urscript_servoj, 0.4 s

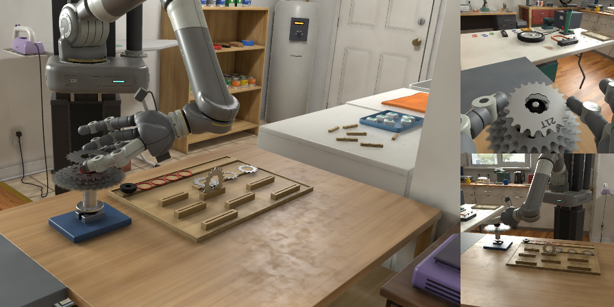R joints -31 58 -8 84 -84 103 -159, 620 9 162, 0 -94 -34, -100 0 0, 84, tips 0 -55 176, 30 94 176, 0 52 178, -30 94 176. Torso joints 786. Base. Camera 1655 -3 529, -91 27 -32, 26 96 7
servoj([-0.5461, 1.0192, -0.1443, 1.4653, -1.4703, 1.7919, -2.7686])
rq_move(115)
set_thumb([0.000, -0.055, 0.176])
set_index([0.030, 0.094, 0.176])
set_middle([0.000, 0.052, 0.178])
set_ring([-0.030, 0.094, 0.176])
set_torso([0.786])
set_base([0.000, 0.000, 0.0000])

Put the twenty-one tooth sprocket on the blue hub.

servoj([-0.5344, 1.0499, -0.1510, 1.4045, -1.4464, 1.8345, -2.8122])
rq_move(139)
set_thumb([0.000, -0.045, 0.175])
set_middle([0.000, 0.037, 0.177])
set_base([0.000, 0.000, 0.0002])
